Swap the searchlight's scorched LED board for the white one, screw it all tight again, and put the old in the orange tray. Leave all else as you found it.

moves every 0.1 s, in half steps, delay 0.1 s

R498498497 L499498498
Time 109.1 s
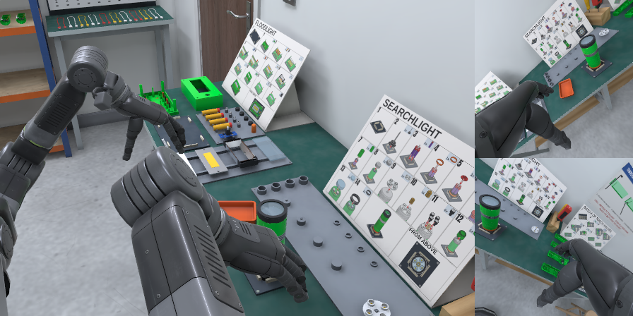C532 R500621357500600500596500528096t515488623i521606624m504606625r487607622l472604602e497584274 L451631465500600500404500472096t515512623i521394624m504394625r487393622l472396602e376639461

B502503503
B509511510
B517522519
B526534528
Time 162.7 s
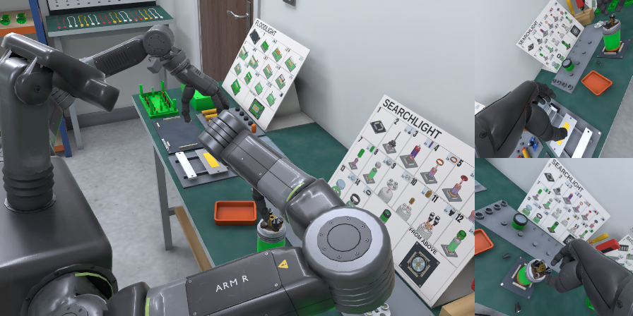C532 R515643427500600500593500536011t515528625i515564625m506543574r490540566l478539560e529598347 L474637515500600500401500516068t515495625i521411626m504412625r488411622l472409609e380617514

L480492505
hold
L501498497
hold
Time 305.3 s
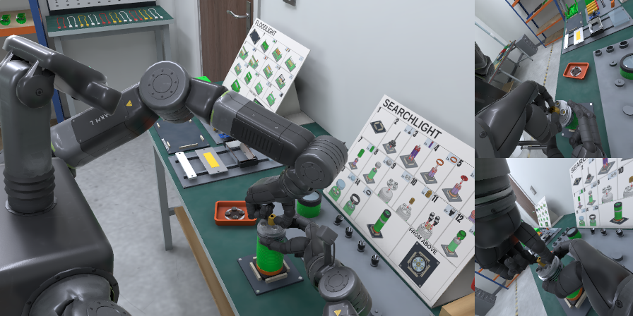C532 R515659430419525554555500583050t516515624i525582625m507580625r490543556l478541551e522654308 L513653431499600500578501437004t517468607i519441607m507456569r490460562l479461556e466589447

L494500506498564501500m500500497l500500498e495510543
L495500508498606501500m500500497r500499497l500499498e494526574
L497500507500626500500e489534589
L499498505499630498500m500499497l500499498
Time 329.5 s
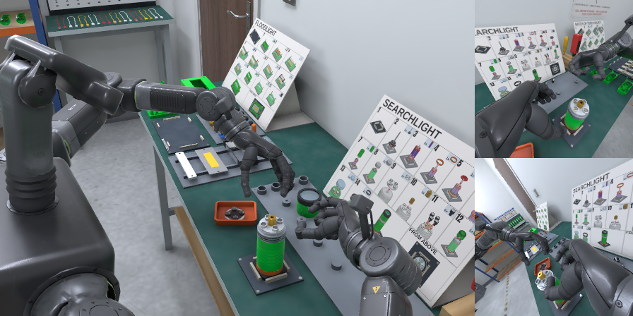C532 R528641422423543547551497586016t517524607i517568608m506543575r490540566l478540559e526641307 L512648450501574433400499498063t515491625i521414626m504413625r488411622l473409609e415623513

R490472506485488464500t500496500i500498500m500501500r499500500l501500501 L501516502461500498500t500502500
R486478508485490464500t501501500r500500501e516458526 L502516499461500498500
R483480510487490463500t501502501m500500501r500500501e515458528 L502518499462498500500
R479484512486490466500e513462525 L500516493462500500500
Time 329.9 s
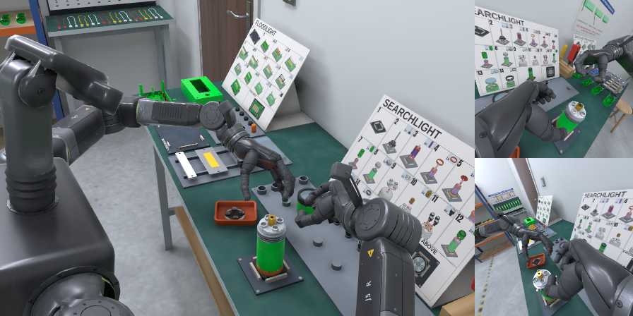C532 R527637423432563538544494590016t517523606i517565608m506544574r490540566l479539560e528635311 L513650450501557418400500498068t515495624i521412625m504412625r488411622l473409609e413632513

R479488512486490466500t500505498i501494498m500500499r500500499l500500499 L500518488462500500500
R478488514486488466500t501513494i503486493m500500497r500500497l500500497 L501520478465500500500
R478490514487488463500t500501500i500501500m500501500r500500499l500499500 L501520467469498500500
R478492514487490463500m500500501r500500501 L500518446481500500500
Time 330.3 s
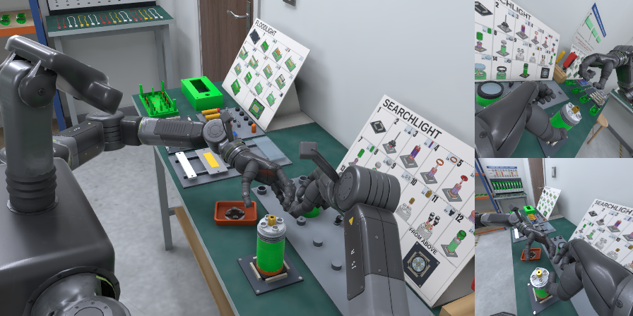C532 R523636425447581526535493593006t518531605i519560606m506543573r490540566l479540559e531628317 L513654448502534406400500498068t515495624i521412625m504412625r488411622l473409609e412644511

R477496512485490464500 L499518433
R475496513486490466500i499503501r500500501 L499514440e519502493
R476498515486490466500 L500510458t500497500i500502500m500503500r500503500l500504501e514496496
R474498516485488464500 L499504475t500491500i500508500m500508500r500508500l500509501
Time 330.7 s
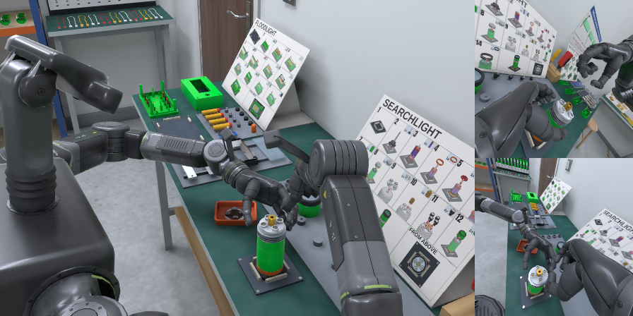C532 R520635427470594513526494596011t517529606i517566608m506544574r490540566l479538560e533619325 L514657435502526403400499498067t515494624i521412625m504412625r488411622l473409609e416649509

R473502514485488464500 L498502485t500488500i500512500m500512500r500512500l500513500
R473508514488490465500 L498500492t500488500i500512500m500512500r500512500l500511500
R475516513487490468500 Lt500501500i500500499m501500500r500505500l500503499
R482524509492494479500 Lt501481497i499508499m500502499
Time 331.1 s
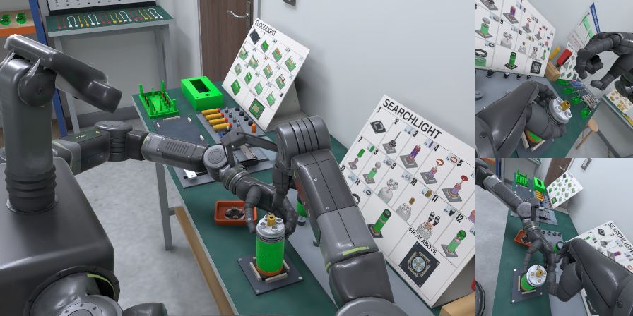C532 R516637430493600503517498598011t518529606i517566608m506544574r490540566l479538560e533614333 L514658433502526403400500498054t515489625i521419626m504421626r488423622l473423609e416649509

R490526503 Lt503461490i499517497m500507498r500503499
R497520499499500498500 Lt505450482i499526495m500513497r500507499l500499500
R501510497 Lt504453483i499528494m501514496
Lt504451481i499531493m501517496l500503500
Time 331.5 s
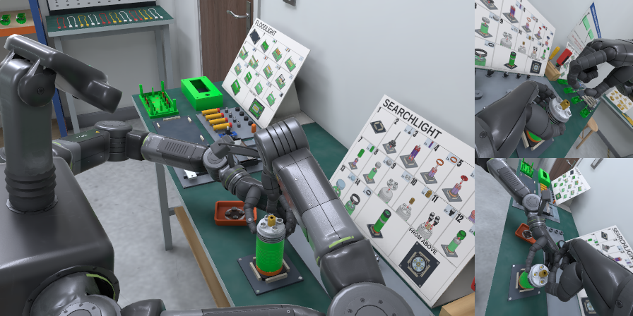C532 R514642431500600500515500599011t518529606i517566608m506544574r490540566l479538560e533614335 L514658433502526403400500498051t516485624i521418625m503419625r487422621l473421609e416649509

R499500498
L499502498
L499504498
L499508498
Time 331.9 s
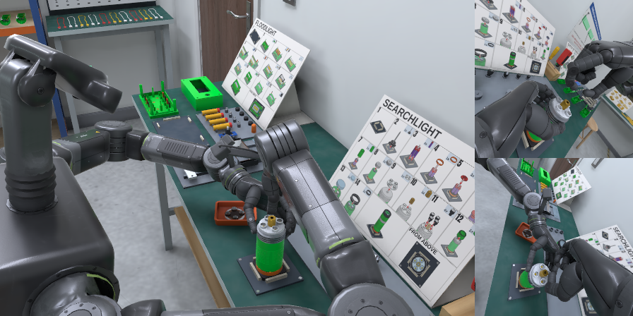C532 R514642431500600499515500599011t518529606i517566608m506544574r490540566l479538560e533615335 L514658433502526403400500498051t516485624i521418625m503420625r487422622l473424609e416649509

L501510497
L501512497
L501514497
L501514497
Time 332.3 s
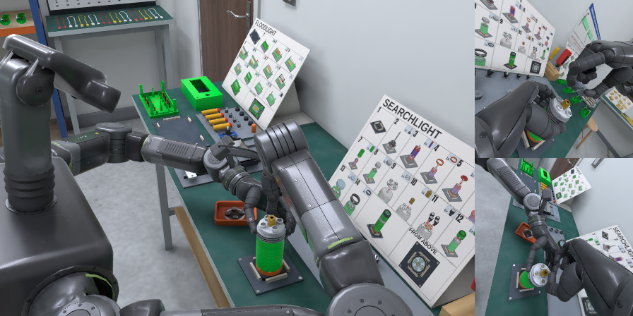C532 R514642431500600500515500599011t518529606i517566608m506544574r490540566l479538560e533615335 L514659433502525403400501499050t517485624i521418625m504420625r487423622l473424609e416651508

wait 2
Lt501451481r501507499
R501498497
R501498495
R503498493
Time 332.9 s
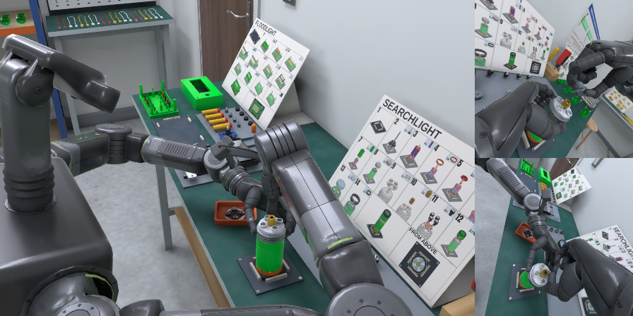C532 R514642431500600499515500599011t518529606i517566608m506544574r490540566l479538560e533615334 L514659433502525403400501499050t518485624i522418625m504420625r488423622l473424609e416651508

hold
Lt500451481
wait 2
R499508498
R499518498
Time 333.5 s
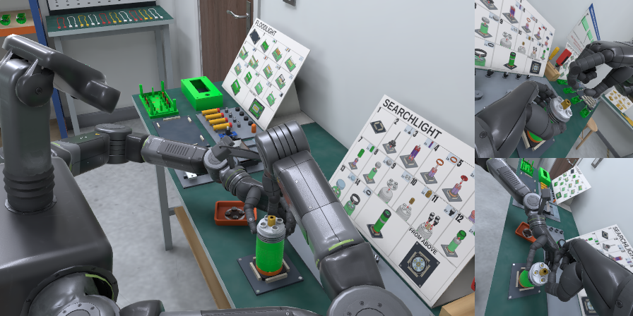C532 R515642431500600500515500599011t518529606i517566608m506544574r490540566l479538560e533615334 L514659433502525403400501499050t517485624i522418625m504420625r488423622l473424609e416651508

R500530496
R501536497 Lt499451481i499530493
R501538497
R501532497t500503500i500497500
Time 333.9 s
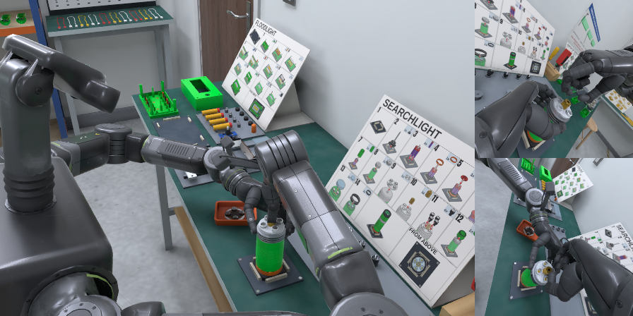C532 R515648431500600500515500599011t518529606i517566608m506544574r490540566l479538560e533618333 L514659433501525403400501499050t517485624i522418625m504420625r488423622l473424609e416651508

R501520497t500505500i501495500
R501510497
Ri501495500
R499500498t500497500i500495500
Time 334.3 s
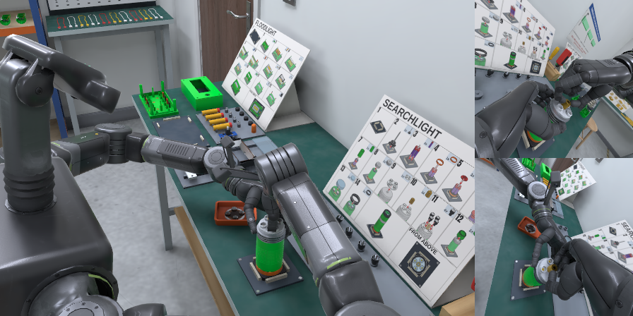C532 R515653430500600500515500599005t518532606i518561608m506543574r490540566l479538560e533621333 L514659433501525403400500499050t517485624i523419625m504420625r488423622l473424609e416651508

Rt500497500i500499500
Rt501508496i501492495m500500499r500500498l500501499 Lt498451481
Rt502519490i504484488m500500497r500500497l501500497
Rt503525485i505478484
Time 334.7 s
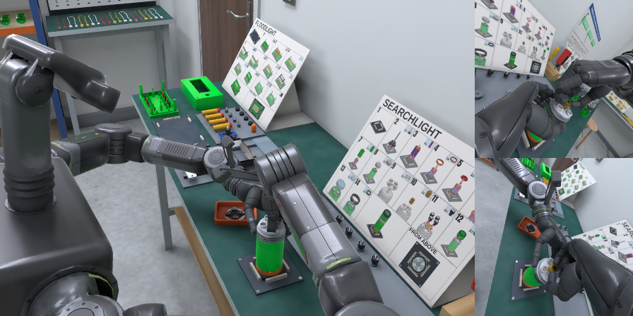C532 R515653431500600499515501599004t518532606i518559607m506543573r490540565l479539559e534621333 L514659433501525403400500499050t517485624i523419625m504420625r488423622l473424609e416651508

Rt503523486m500500497r500500497l501501497
Rt503524485i505477484m500500497r500500497l501500497
Ri505476483m500500497r500500497
R499498498502508499500t503524484m500500497r500500497l500500498
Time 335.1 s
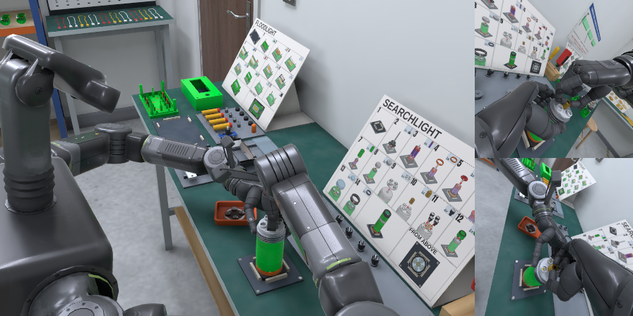C532 R515653431500600500515500599003t518534606i518559608m506543570r490540562l479539556e533621333 L514659433501525403400500499050t517485624i523419625m504420625r488423622l473424609e416651508

R499500498502522499500
R499500498501534502500m500500497r500501497l500501498
R499500498501540502500e499482514
R499500498500540500500i505476481m500500497l500501498
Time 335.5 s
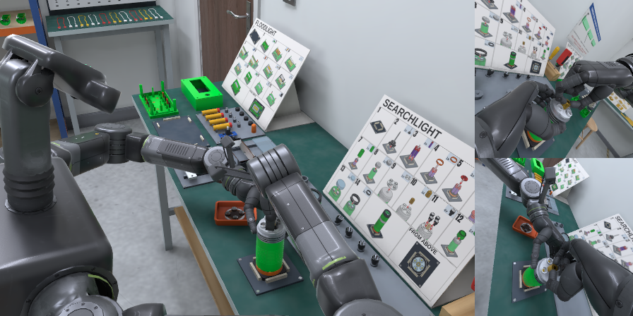C532 R515653430500600501531499595002t517534607i519559608m506544566r491540559l479540553e533619334 L514659433501525403400500499050t517485624i523419625m504420625r488423622l473424609e416651508

R499500498499540498500 Lt497451480m501515496
R499500498500540500500m500501498r499501499l500501499
R499500498500540500500
R499500498500540500500
